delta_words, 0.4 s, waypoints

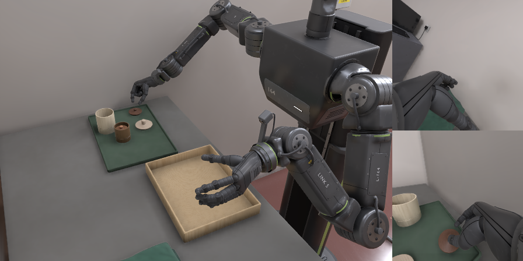R -236 700 1209, -32 80 -51, -87 -4 49, 11, tips 12 23 105, 13 55 106, 5 37 62, -8 34 55, -18 32 50. L 19 460 506, -97 19 12, 12 -5 99, 81, tips 13 10 103, 18 -89 104, 3 -89 105, -11 -90 102, -24 -88 86. Base. Camera 758, 1 57 82, 100 -1 0

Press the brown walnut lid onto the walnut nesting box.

R right 1 down 1 near 2 tipaway 0t500500500i500500500m499500500r500500500l501500499 L right 0 tipaway 0 B500500500
